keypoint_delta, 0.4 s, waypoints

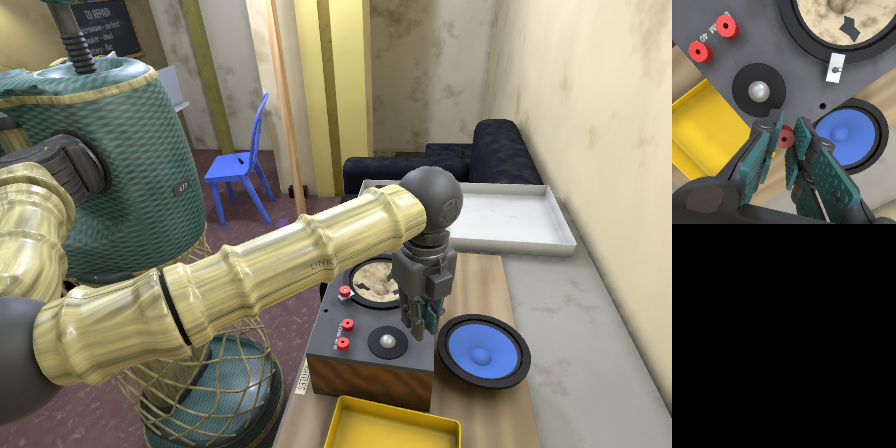R 99 489 429, -1 100 0, 92 0 40, 15. Base. Camera 1551, -5 56 83, 100 8 0

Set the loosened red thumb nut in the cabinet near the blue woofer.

R499534476514500516488500479
